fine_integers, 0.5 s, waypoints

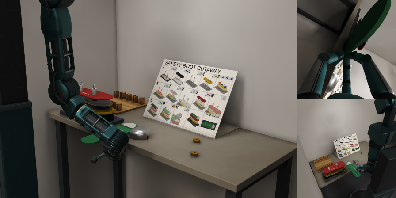R 294 38 73, 37 93 -1, 1 0 100, 0, tips 0 -14 153, 4 2 150, -5 3 149. Base. Camera -418 -1321 662, 53 80 -27, 84 -55 0
29363,3765,7345,3966,20174,20087,0,0,-1351,15280,428,247,14965,-476,275,14928,0,0,0

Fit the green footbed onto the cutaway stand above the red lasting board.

31536,1989,17846,728,21564,17441,3210,0,1845,13091,-2559,-1445,12073,2413,-1419,12130,29,0,-4
